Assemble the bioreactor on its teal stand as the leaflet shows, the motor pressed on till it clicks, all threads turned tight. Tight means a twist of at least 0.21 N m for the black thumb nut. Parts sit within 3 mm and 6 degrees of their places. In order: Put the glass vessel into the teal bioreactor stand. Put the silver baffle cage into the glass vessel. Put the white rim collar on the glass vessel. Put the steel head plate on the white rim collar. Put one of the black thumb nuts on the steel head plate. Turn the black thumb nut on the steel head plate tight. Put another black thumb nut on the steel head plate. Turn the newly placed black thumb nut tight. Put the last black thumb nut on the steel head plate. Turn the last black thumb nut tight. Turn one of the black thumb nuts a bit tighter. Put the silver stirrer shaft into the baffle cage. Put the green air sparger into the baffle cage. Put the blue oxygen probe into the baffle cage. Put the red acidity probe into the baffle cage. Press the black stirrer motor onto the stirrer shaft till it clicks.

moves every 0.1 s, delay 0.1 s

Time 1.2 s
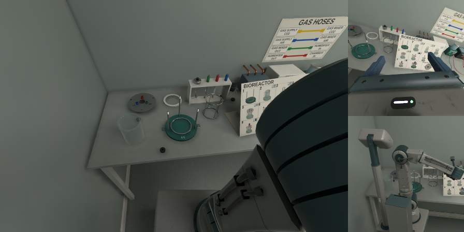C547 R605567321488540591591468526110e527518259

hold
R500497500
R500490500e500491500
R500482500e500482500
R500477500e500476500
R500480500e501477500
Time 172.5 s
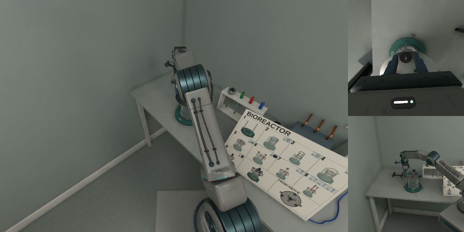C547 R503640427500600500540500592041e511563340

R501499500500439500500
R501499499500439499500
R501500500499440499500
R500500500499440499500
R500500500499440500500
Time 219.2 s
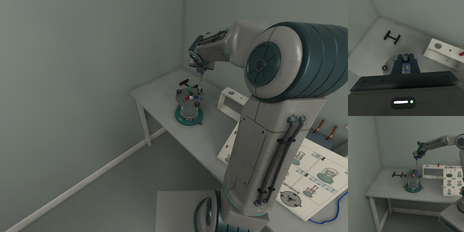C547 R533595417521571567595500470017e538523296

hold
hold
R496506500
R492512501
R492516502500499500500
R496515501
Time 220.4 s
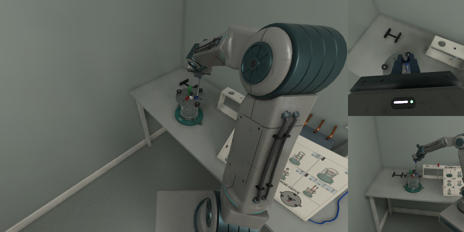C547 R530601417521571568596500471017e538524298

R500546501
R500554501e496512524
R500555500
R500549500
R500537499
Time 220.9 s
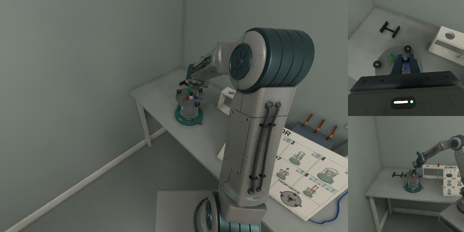C547 R531622418521571567596500471017e535529308

R500526500
R500513500
R500505500
hold
hold
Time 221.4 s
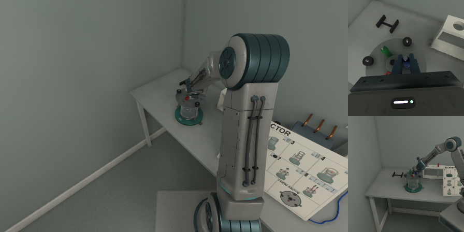C547 R531633418521570568596500471017e533532314

R500502500500500501510
R500502500500500501509
R500502500499500500500
hold
R499497499
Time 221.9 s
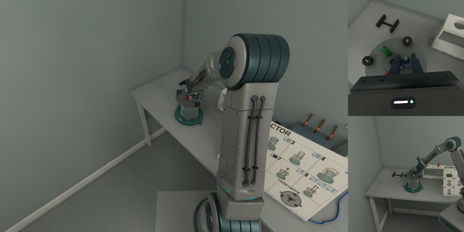C547 R531634417521571567596500471026e534532314

R498489495
R498478491
R501464487500501500500
R508458486500503500505
R529471486500508500500
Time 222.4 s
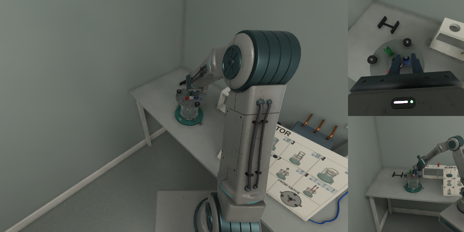C547 R530624414521571567595500470027e534527304

R552491487500514500505
R566505489500517500500
R568508490500518500504
R568508488500518500500
R567508488500518500500
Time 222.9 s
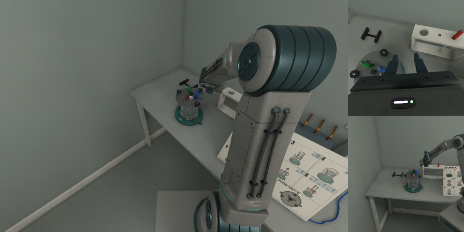C547 R557621408537571560585500448040e539526302

R567507488500518500500
R565507489500518500500
R561507489500516500500
R556507490500515500503
R544505491500512499500
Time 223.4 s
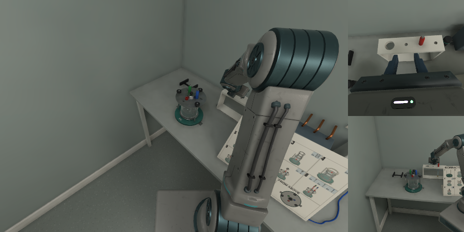C547 R587624404552571548568500427040e544528306

R531503494500508499500
R516501497500504500500
hold
hold
R499500500
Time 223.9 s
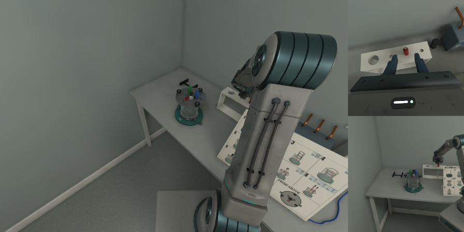C547 R601626401557571541558500419043e548530309

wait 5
R499500500
hold
hold
hold
R506508504
R513516509
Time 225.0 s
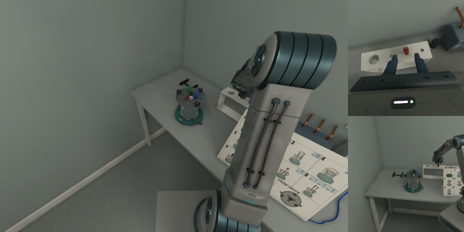C547 R600626401557571541558500419043e548531310

R520524514
R522525515
R519521512
R514516509
R507508505
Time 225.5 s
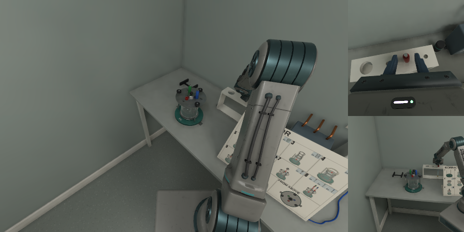C547 R609637407557571541558500419043e552538320

R502503502
hold
R499500500500500500467
hold
hold
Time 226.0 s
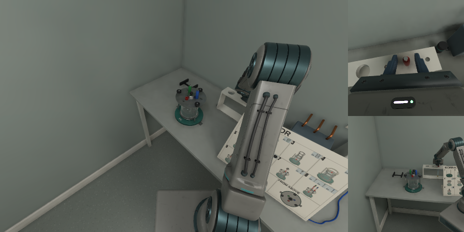C547 R610638408557571541558500419020e553539321

hold
hold
R500500500500500500493
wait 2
R500489499
R500476499
R500461499
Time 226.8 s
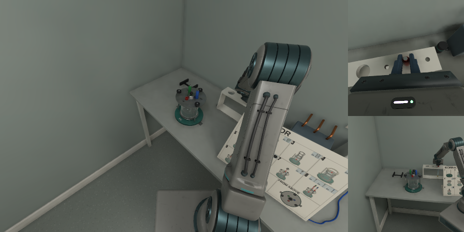C547 R610636408557571541558500419017e553537318

R500453500
R500447500
R500447499
R500451499
R500457500
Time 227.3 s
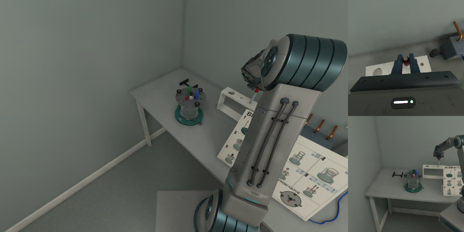C547 R610614408557571541558500419017e554531309

R500463501
R498466499500500499500
R485470495500497499500
R469473489500493500500
R451477482500488500500
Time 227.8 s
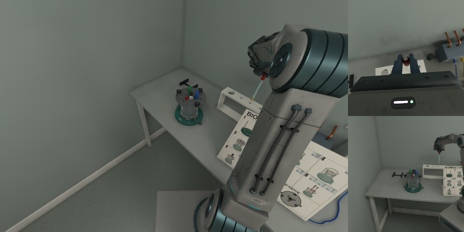C547 R607594407556571543560500420017e550526298

R440482477500485500500
R432487476500484500500
R430490478500484500500
R428495483500484500500
R427498489499483501500
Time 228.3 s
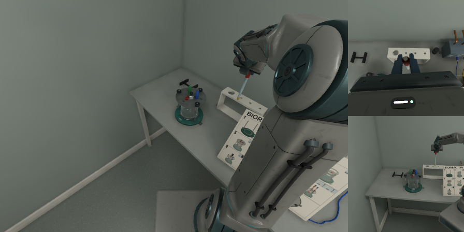C547 R579587397546570555577500436017e541519281

R427501503499483501500
R429502516499483500500
R432507528500483500500
R434510534500483500500
R439513535500484501500
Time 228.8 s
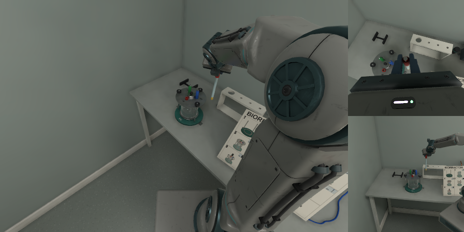C547 R540588401526571566593499463017e536519280

R445515533500486500500
R456513526501488500500e504508531
R468509519501491500500
R484503510
hold
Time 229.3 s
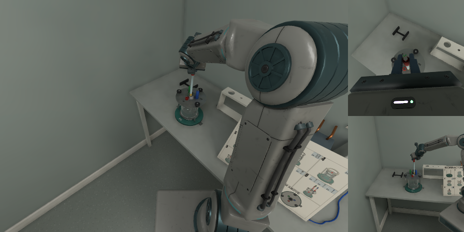C547 R518594414512571570599500483017e537523294

hold
hold
R501500500
hold
R500501500
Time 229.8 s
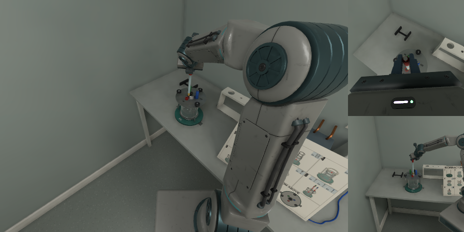C547 R517594414512571570599500483017e537523294

R496505500
R493510500
R493513500
R497513500
R500509499
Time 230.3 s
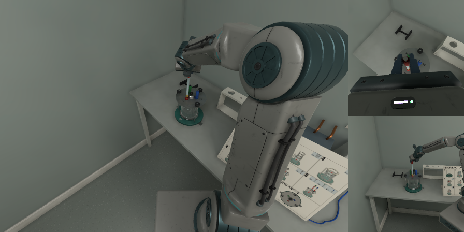C547 R515598414512570570599500483017e537523296

hold
hold
R500500500
hold
R500507500
R500520500
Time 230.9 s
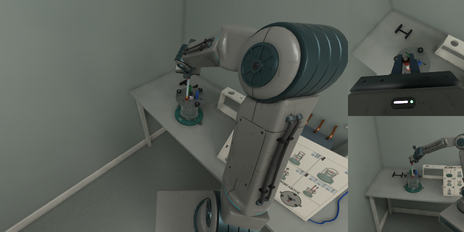C547 R515600414512571570599500483017e536523296

R500536501
R501550501
R500555500
R500553500
R500543500
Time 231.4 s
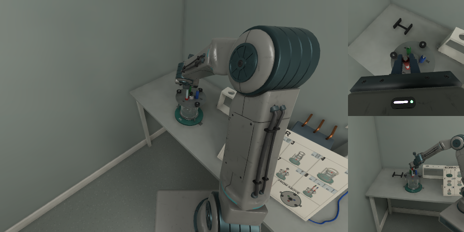C547 R515618414512571570599500483017e534527304

R500533500
R500520499
R500509499
hold
R500499500500499501500
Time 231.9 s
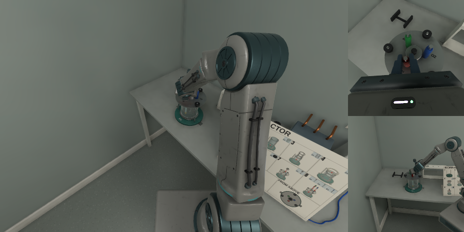C547 R515633414512571570599499483017e532531312

hold
hold
R500502500
R500504500
hold
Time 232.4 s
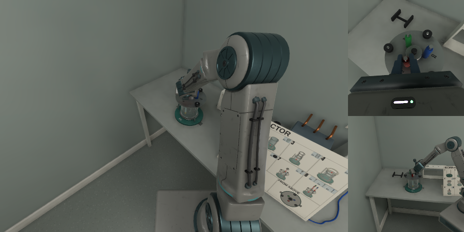C547 R515633414511571570599500484017e532531312

R500503500499500500510
hold
R500501500
hold
R500498499
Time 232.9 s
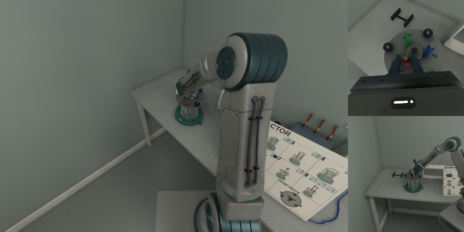C547 R515634414511571570599500484027e532532313

R499489495
R499476491
R499460487
R505453485500501500505
R528466485499505501500
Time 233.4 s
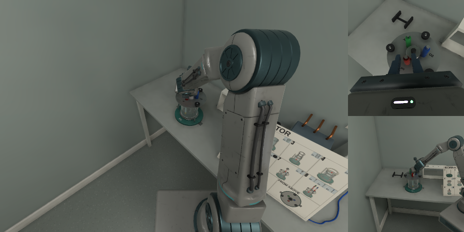C547 R514623410511571570599500484030e533526302

R553485485498508501505
R569499486497509502500
R571501486496509502505
R571501484496510502500
R571501485497510502505
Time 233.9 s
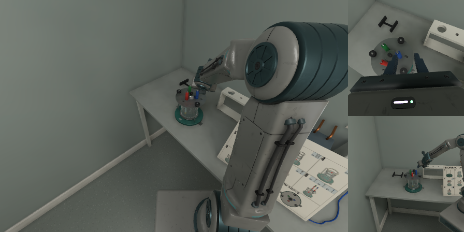C547 R542617404518574565596502471042e540522293

R571501485497510502500
R571501485497510502504
R570501485496510501500
R570501485496509501504
R570500485497509502500
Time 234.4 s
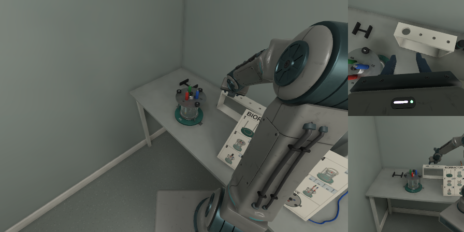C547 R578617397526578556589503455055e550523290

R571500485497509502504
R570501485497510502500
R570501485496510501504
R570501485497510501500
R569502485497510502503
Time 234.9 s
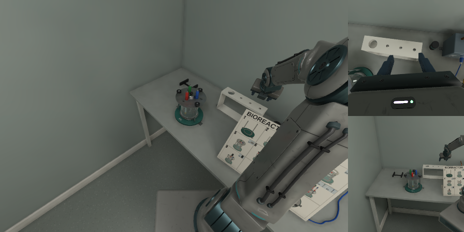C547 R613617390532582547580503441063e565526291

R566512486497510502500
R561525487496511502500
R546544490496512502500
R529557493496512502500
R513563496497510502500
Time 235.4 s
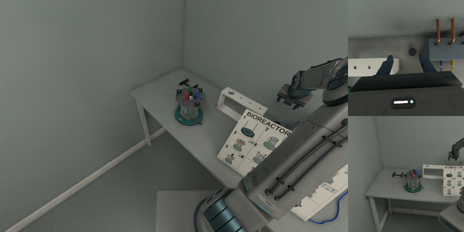C547 R642630384536586535568502426066e580537299

R506560498498508501500
R503549498498506501500
R502535499498505500500
R501518499499503500500
hold
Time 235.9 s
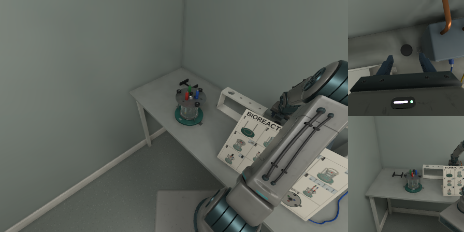C547 R645655382538588527558500419066e583546312

hold
hold
hold
R504509503
R508520506
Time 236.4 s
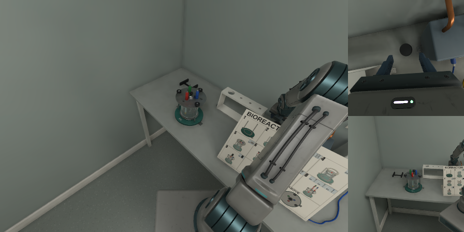C547 R646656383538588527558500419066e583546312

R512530509
R513532510
R511528508
R509521506
R505511504
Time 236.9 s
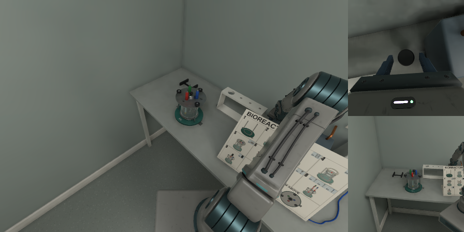C547 R651670387538588527558500419066e589557319

hold
hold
R500500499500500500463
R500500499
hold
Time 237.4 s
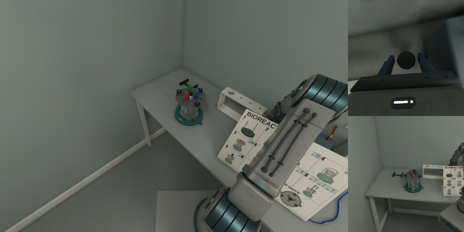C547 R652671387538588527558500419045e590558320

hold
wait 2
R499486500
R499471500
R499451501501497500500
R497441500500494500500
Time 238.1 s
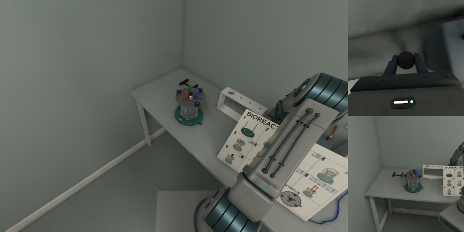C547 R651666387538588527558500419041e589555317

R496433501500491500500
R493431502500488500500
R486433504500485500500
R475438506500484500500
R458453510500484500500
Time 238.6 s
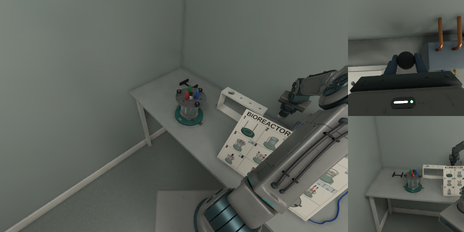C547 R647632388532588534573500431041e587540298

R443470513500484500500
R433487515500484500500
R431495515500485500500
R430499514500486500500
R431499514500487500500
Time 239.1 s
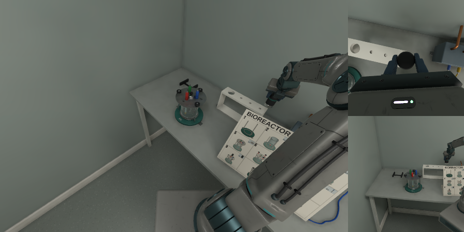C547 R617621394522588541588500453041e576532294

R431498514500487500500
R431496514500487500500
R431493514500487501500
R431490513500487501500
R432488513500486500500
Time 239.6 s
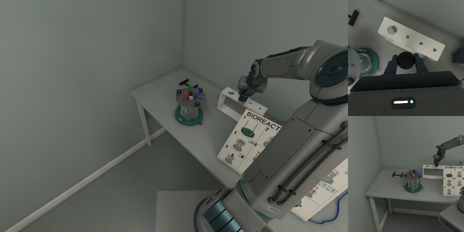C547 R583619401512588545597500474041e566528295

R432487514500486500500
R432487514500486500500
R433486514500487500500
R436486512500488500500
R441487511500489500500
